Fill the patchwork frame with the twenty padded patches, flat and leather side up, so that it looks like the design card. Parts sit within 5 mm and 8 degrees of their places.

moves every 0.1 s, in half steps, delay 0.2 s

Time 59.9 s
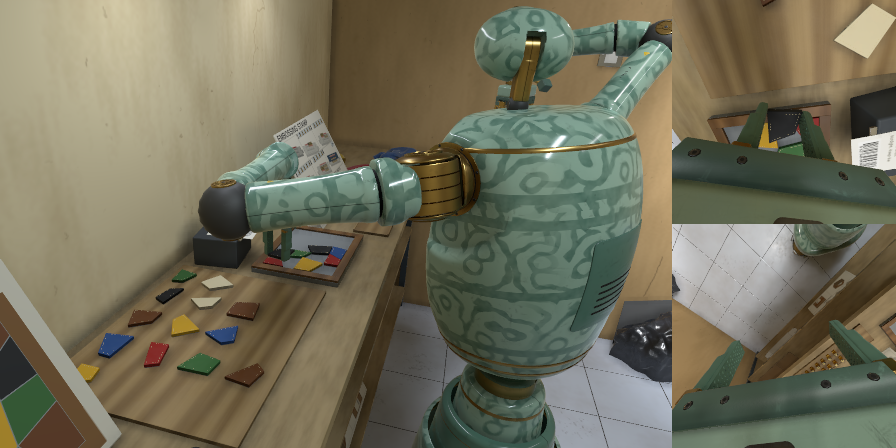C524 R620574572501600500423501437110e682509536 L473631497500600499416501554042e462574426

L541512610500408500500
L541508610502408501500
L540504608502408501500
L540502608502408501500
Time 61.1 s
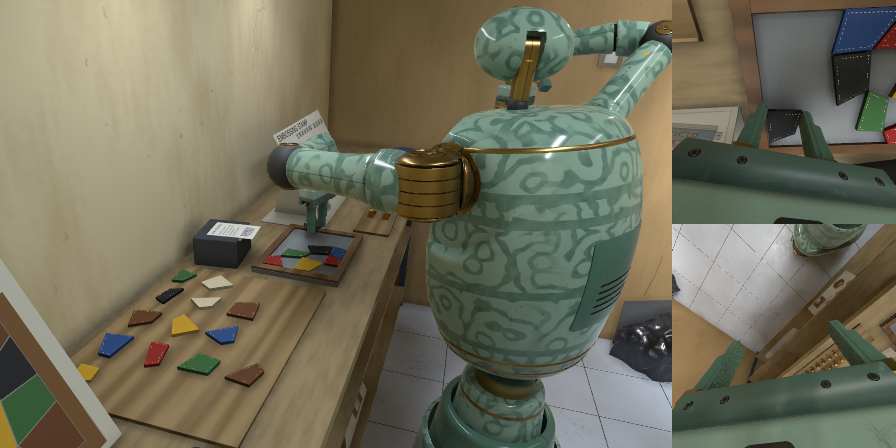C524 R620574572501600500423501437110e682509536 L492639553499600499451499413042e481573483

L500500500500500500500
hold
hold
L499502497
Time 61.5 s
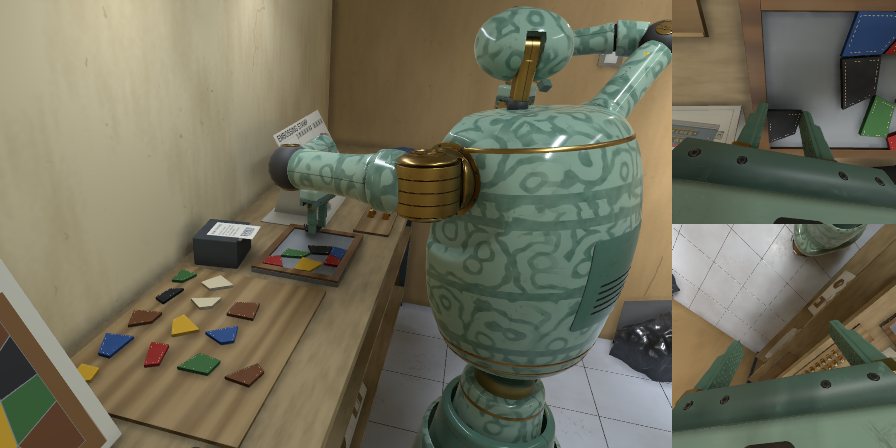C524 R620574572500600500423500437110e682509536 L492640553500600500453500411042e482574483

L499506497
L500510500
L500510500
L500506500
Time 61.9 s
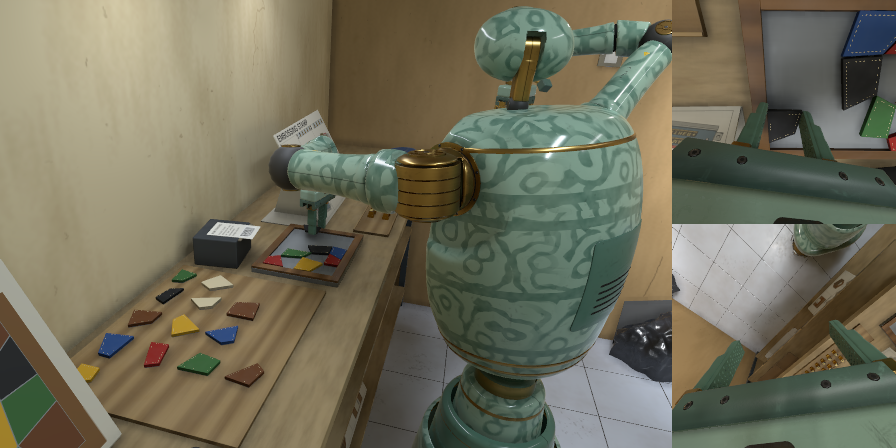C524 R620574572500600500423500437110e682509536 L492641553500600500453499411042e482574483

L500502500500500500510
L500500500500500500508
hold
hold
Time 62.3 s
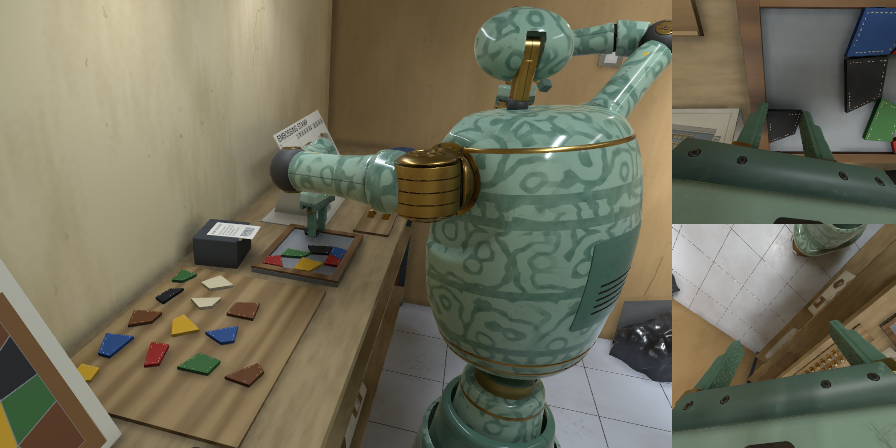C524 R620574572500600500423500437110e682509536 L492642554500600500453499412043e482575484

hold
hold
L501486498
L500474496500502500500
L496468478500508500500
